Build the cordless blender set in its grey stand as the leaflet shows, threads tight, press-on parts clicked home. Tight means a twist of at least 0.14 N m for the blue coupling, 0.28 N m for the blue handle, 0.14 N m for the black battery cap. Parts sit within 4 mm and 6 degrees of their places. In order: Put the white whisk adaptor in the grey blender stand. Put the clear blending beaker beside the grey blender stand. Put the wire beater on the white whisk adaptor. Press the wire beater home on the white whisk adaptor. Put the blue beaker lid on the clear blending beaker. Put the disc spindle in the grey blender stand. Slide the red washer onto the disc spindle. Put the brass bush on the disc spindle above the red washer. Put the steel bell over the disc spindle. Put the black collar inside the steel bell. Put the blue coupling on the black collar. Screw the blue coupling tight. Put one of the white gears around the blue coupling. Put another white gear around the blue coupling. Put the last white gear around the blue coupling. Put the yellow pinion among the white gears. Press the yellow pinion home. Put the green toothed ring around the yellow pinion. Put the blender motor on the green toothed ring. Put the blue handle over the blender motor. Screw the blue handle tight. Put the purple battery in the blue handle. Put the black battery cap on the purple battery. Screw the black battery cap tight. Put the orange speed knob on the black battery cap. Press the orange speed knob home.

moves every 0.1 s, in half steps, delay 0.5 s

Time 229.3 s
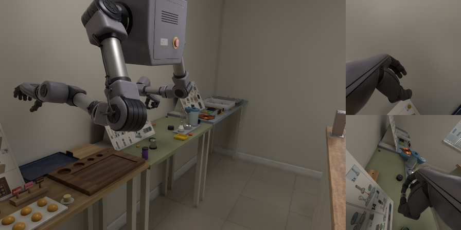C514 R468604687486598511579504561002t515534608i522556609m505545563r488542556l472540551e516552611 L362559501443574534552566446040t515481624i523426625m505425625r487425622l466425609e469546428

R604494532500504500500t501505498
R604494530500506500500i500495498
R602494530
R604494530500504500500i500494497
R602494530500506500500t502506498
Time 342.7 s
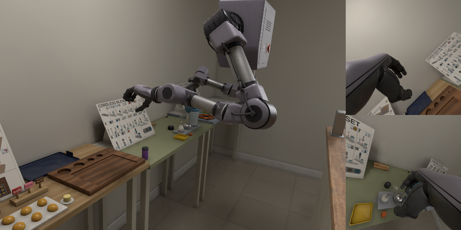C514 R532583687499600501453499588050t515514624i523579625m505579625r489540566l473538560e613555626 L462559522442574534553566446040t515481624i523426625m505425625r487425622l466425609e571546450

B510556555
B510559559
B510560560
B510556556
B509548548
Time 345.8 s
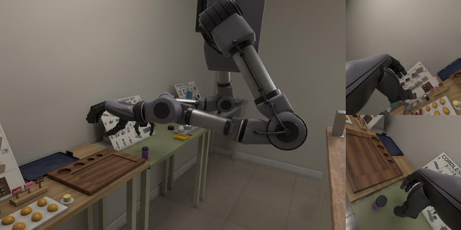C514 R467617589500600500400500499050t515514624i523579625m505579625r489540566l473538560e569560571 L448559441434574512568566467040t515481624i523426625m505425625r487425622l466425609e575546410

hold
hold
hold
R501524494
R501548488t500503500i500498500m500498500
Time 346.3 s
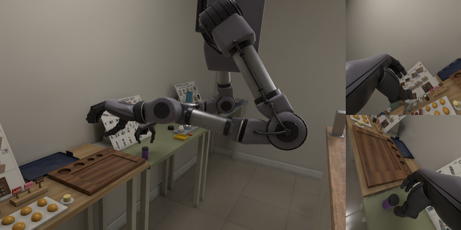C514 R469624584500600500401500486050t515514624i523579625m505579625r489540566l473538560e569561567 L448559441434574512568566467040t515481624i523426625m505425625r487425622l466425609e575546410

R501550488t500506500i500495500m500495500
R501540496m500495500
R502522500t500505500i500495500m500495500
Rt500504500i500495500m500495500
Rt500504500i500495500m500495500
R500500500t500504500i500495500m500495500
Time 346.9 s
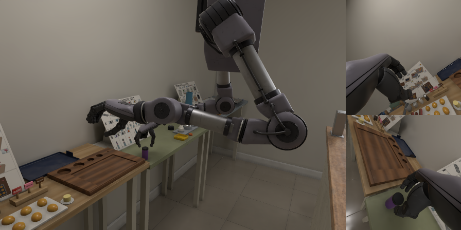C514 R469630582500600500401500486047t515516624i523578625m505578625r489540566l473538560e568561565 L448559441434574512568566467040t515481624i523426625m505425625r487425622l466425609e575546410

Rt500505500i500495500m500495500
Rt500508498i500497499m500497499
Rt502524493i499490497m500490496r500500497l500500498
Rt504537485i499482494m500483492
Rt505540483i498480493m500480491r500500497l500500497
Rt505540483i498478493m500479491r500500497
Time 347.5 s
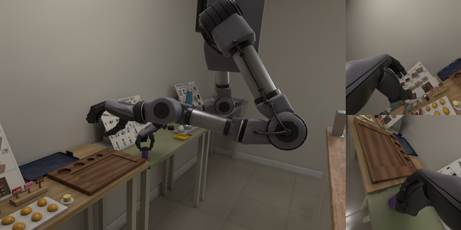C514 R469634582500600500401500486032t515523625i522569625m505570626r489540566l473538560e566562563 L448559441434574512568566467040t515481624i523426625m505425625r487425622l466425609e575546410

Rr500500497l500500498
Rr500500497l500500498
R498494502500502498500t505540482r500501497l500500498
R496470509500506498500
R493440521500514500500r500501498l500501498
R493418535500522500500
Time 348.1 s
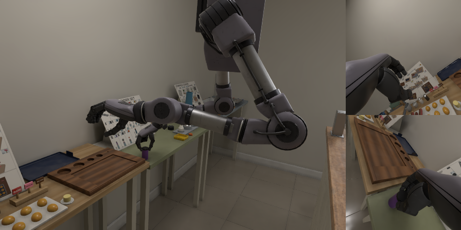C514 R469634582500600500401500486028t515526624i522568625m505568625r489540562l473538556e566562563 L448559441434574512568566467040t515481624i523426625m505425625r487425622l466425609e575546410

R488406545500528500500r500501498l500501498
R486402548500532500500
R485402550500532500500
R485402550500532500500r500501499l500501499
R483402550500532500500
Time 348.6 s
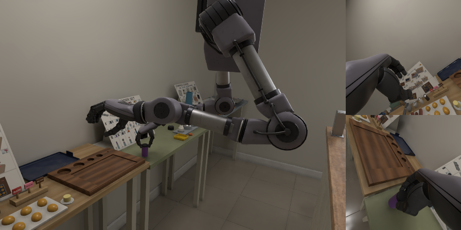C514 R469628584500600500400500491028t515526624i522568625m505568625r488541558l473538554e567561565 L448559441434574512568566467040t515481624i523426625m505425625r487425622l466425609e575546410

R483402550500532500500
R486404548500532500500
R487402550500532500500
R488406548500532500500
R486404548500532500500
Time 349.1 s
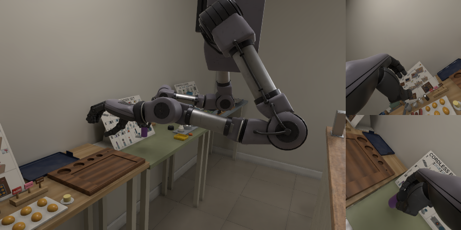C514 R465603597500600500402500519028t515526624i522568625m505568625r488542556l472539552e568559576 L448559441434574512568566467040t515481624i523426625m505425625r487425622l466425609e575546410

R484406548500530500500
R486412546502528498500
R490426537502524498500
R494458519500514500500
R498486508
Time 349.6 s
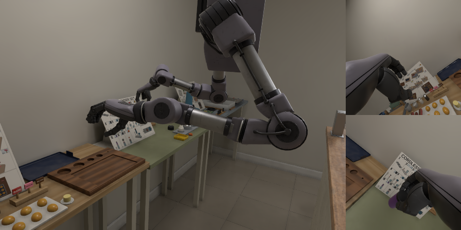C514 R461575611499600499413500550028t515526624i522568625m505568625r488543555l472540551e560551597 L448559441434574512568566467040t515481624i523426625m505425625r487425622l466425609e575546410

hold
hold
B500499499
B504496493
B510491483
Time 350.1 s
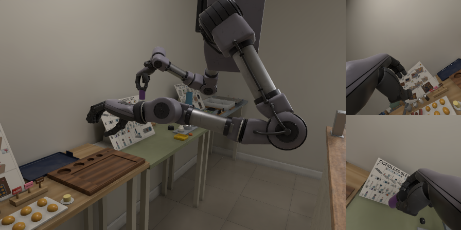C514 R459557620499600500425500566028t515526624i522568625m505568625r488543555l472540551e552545607 L448559441434574512568566467040t515481624i523426625m505425625r487425622l466425609e575546410

B518484470
B525476458
B531470447
B536465439
B540462432
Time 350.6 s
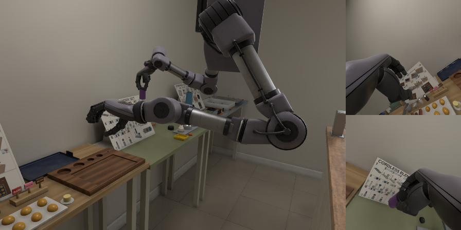C514 R460557621500600500425500566028t515526624i522568625m505568625r488543555l472540551e552545608 L448559442434574512568566467040t515481624i523426625m505425625r487425622l466425609e574546411

B543458426
B544456423
B545454420
B543456423
B542458425
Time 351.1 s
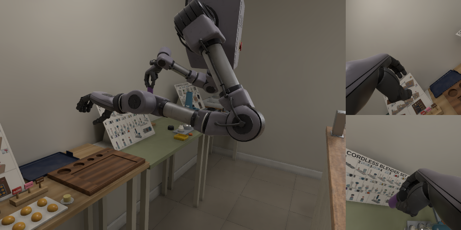C514 R470557650499600500437500578028t515526624i522568625m505568625r488543555l472540551e559545621 L429559475437574523562566456040t515481624i523426625m505425625r487425622l466425609e549546424

B539462432
B535466439
B531470446
B525477458
B519483469
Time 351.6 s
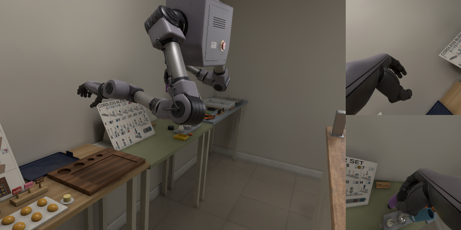C514 R499557694499600500461500592028t515526624i522568625m505568625r488543555l472540551e577545642 L410559538446574540547566441040t515481624i523426625m505425625r487425622l466425609e510546455

B511490482
hold
hold
hold
hold
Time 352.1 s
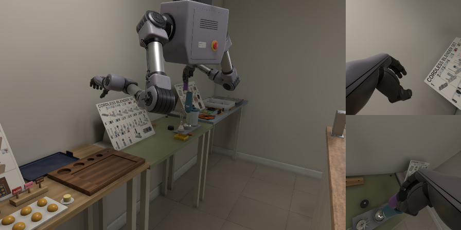C514 R530557723499600500483500599028t515526624i522568625m505568625r488543555l472540551e595545654 L409559591456574551532566432040t515481624i523426625m505425625r487425622l466425609e487546488

hold
hold
R505504495
R509508494500500498500
R509508496
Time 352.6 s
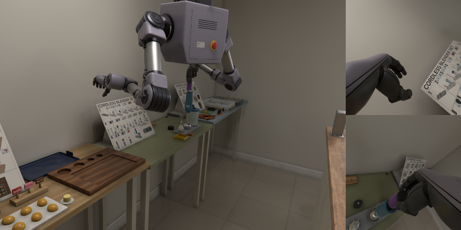C514 R533557725499600500485500599028t515526624i522568625m505568625r488543555l472540551e596545655 L409559595458574552531566431040t515481624i523426625m505425625r487425622l466425609e486546490

R502502498
hold
hold
R500500500
R498502500
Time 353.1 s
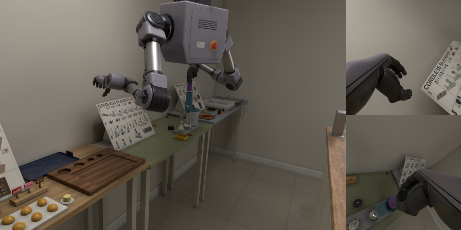C514 R535558724500600500485500599028t515526624i522568625m505568625r488543555l472540551e598544654 L409559595458574552531566431040t515481624i523426625m505425625r487425622l466425609e486546490

R498506500
R498508502
R500508502
R500504500
R500504500
R500504500
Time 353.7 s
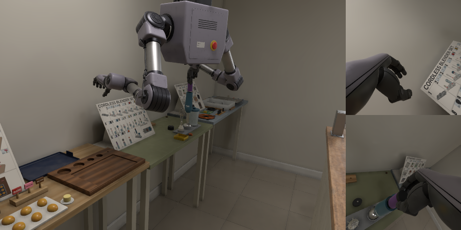C514 R535559724500600500485500599028t515526624i522568625m505568625r488543555l472540551e598545653 L409559595458574552531566431040t515481624i523426625m505425625r487425622l466425609e486546490

R500504500
hold
R500502500
R500504500
R500504500
